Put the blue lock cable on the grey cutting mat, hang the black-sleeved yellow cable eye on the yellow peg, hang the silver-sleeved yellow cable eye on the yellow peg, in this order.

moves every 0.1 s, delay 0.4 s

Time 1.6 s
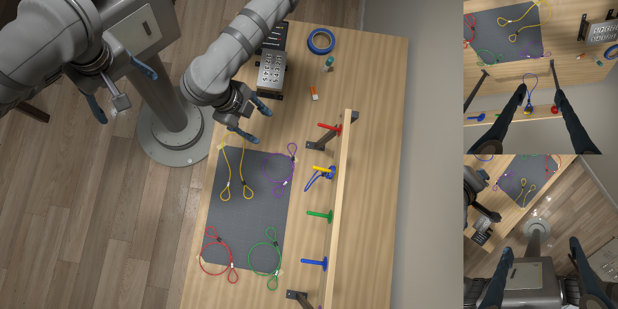C579 R443658312500600500428500431124e372624281 L521702303554583488540487591061e533642377

L553524473487494484497e494509485
L549520481489495486500
L540515488491497489500
L526509493494499493500
hold
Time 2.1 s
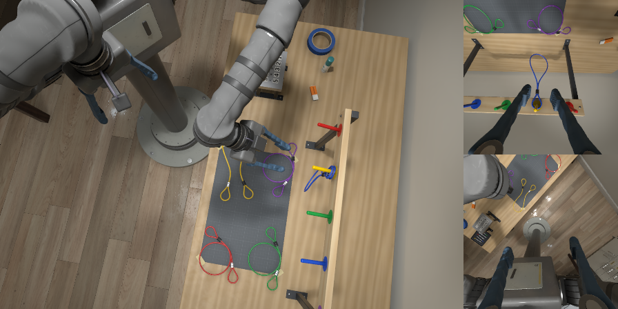C579 R443658312500600500428500431124e372624281 L539713286574566484527493596041e529648366

hold
hold
hold
L506501499
L513502497500501500496
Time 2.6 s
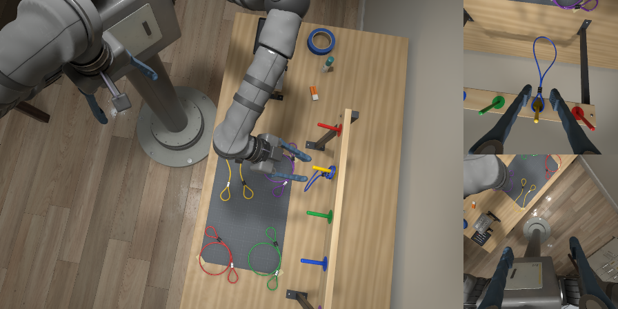C579 R443658312500600500428500431124e372624281 L552718282582555481523500597041e530651365

L524504495500502500500
L532506494500503500494
L533509494
L529511494500502500500
L522510495
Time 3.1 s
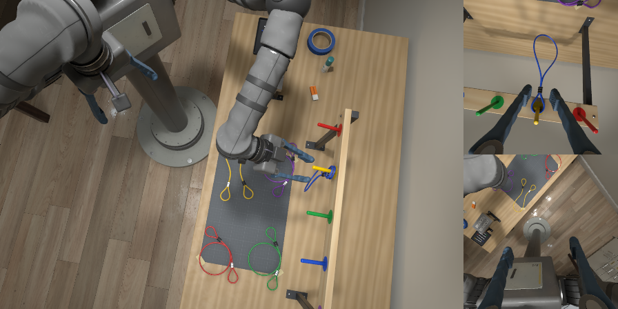C579 R443658312500600500428500431124e372624281 L555719281581554480524500597038e531652366

L514507496
L508504498
hold
hold
L500500500500500500465
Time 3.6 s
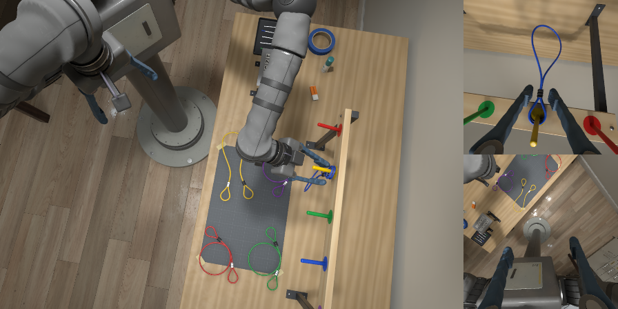C579 R443658312500600500428500431124e372624281 L566723279581555478526500597035e535657368

hold
hold
hold
hold
hold
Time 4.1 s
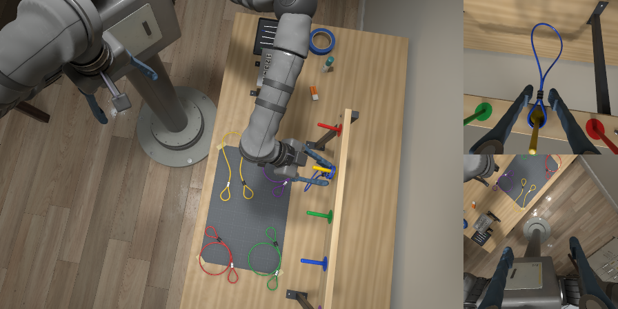C579 R443658312500600500428500431124e372624281 L567723278581554478526500596034e535658368

hold
L499497500
L497494500
L491490501
L485486503
L475484505500500501500
L467484506500500502500
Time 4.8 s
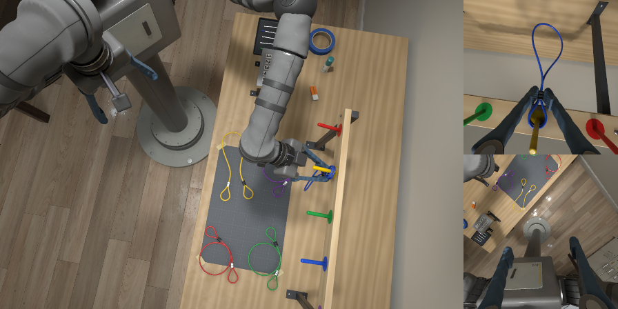C579 R443658312500600500428500431124e372624281 L567722278581554478526500596012e535657368

L461485507501500502500e490485497
L460487507501500502500e489486496
L467489506501499502500
L475492504
L486496502
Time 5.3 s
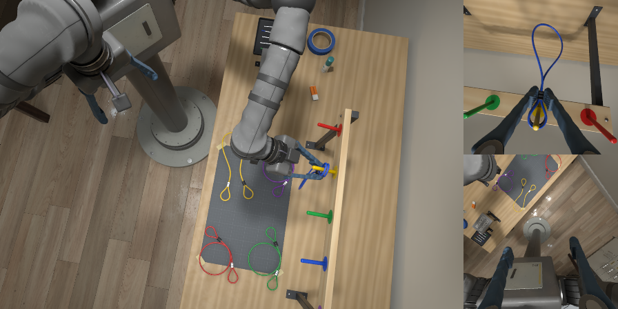C579 R443658312500600500428500431124e372624281 L558717280580555477527500596012e532651368

hold
hold
hold
hold
L495504497499499502500
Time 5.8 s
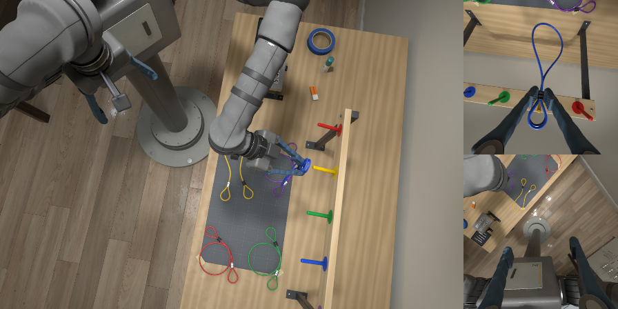C579 R443658312500600500428500431124e372624281 L547713282579557479526500597012e529648367

L488509492498497505500
L478517484496493510500
L469524478494490513500
L462530473493487516500
L458533471492486517500
L457534470493485517500
L457534470493485517500
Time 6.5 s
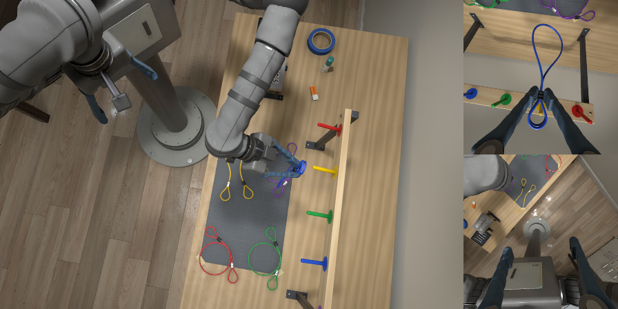C579 R443658312500600500428500431124e372624281 L541718278575563482519505598012e527651361

L458534471494484517500e474537469
L459534472494484516500
L460535472495483516500
L461537473495483515500
L464540475496483515500
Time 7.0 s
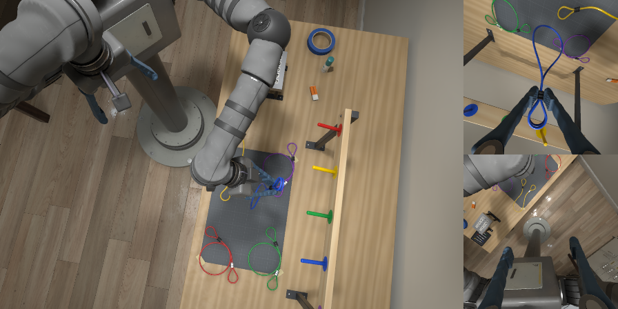C579 R443658312500600500428500431124e372624281 L524732265561578490495517598012e517664347

L471543478496484514500
L487546485496487513500
L503549493496492511500
L521551501495496509500
L533552506495500508500
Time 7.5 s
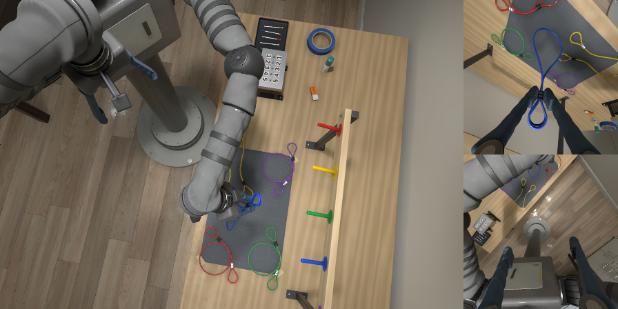C579 R443658312500600500428500431124e372624281 L510745256546589498470518594012e502680336

L537551507495501508500
L536550507495502508500e532535520
L533548506495502508500e525535519
L531547505495502507500
L528545504495502507500
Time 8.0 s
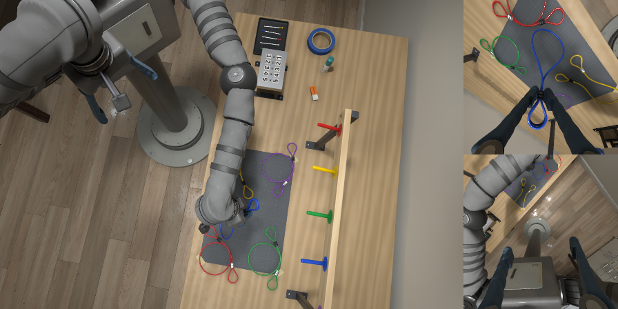C579 R443658312500600500428500431124e372624281 L514766254533594497458518589012e508693339

L524542503495502507500
L517537502495501507500
L512531501496501506500
L507523501496501505500
L503516500497501504525
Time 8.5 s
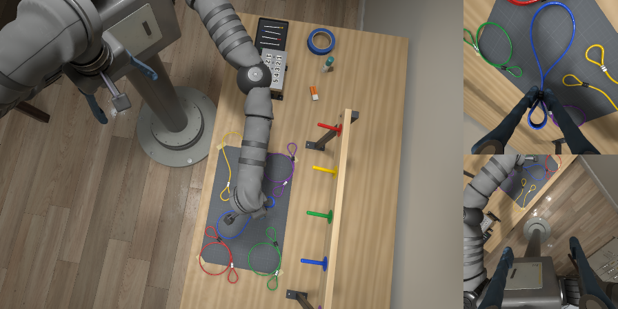C579 R443658312500600500428500431124e372624281 L527785256522597490458519589012e516707345

L502509500
hold
hold
hold
hold
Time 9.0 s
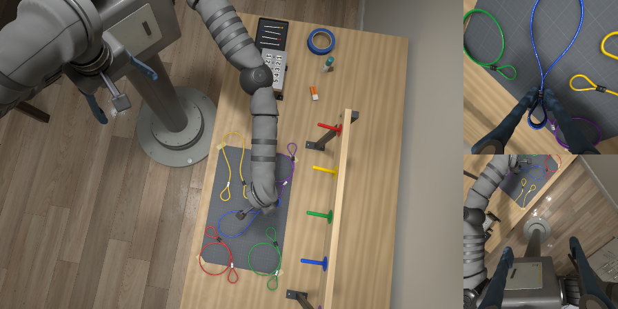C579 R443658312500600500428500431124e372624281 L531796257514598484458520589012e517713348

hold
hold
R501508496501502500497 L499494501
R502517491501505500489 L498488503
R504533482502509499500 L496480505500497501500
R505546475503513499481 L493477508500493502500
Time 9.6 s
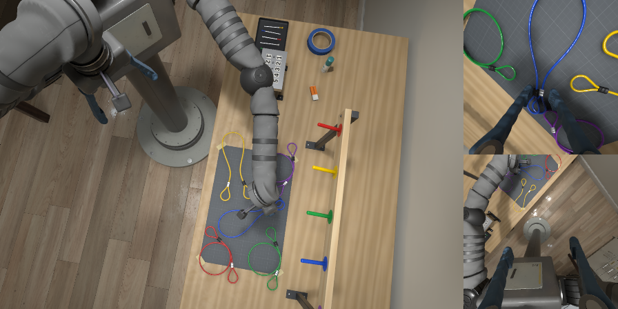C579 R443658312500600500428500431124e372624281 L531797257513598484458520589037e517713348

R506556469504515499500 L491479509500486503500
R507560467505517499492 L490485511500481505500
R507562467505517499500 L490490512500478506500
R508562468505517499492 L490492512500477506500
R508563469505517499500 L489493512500476505500
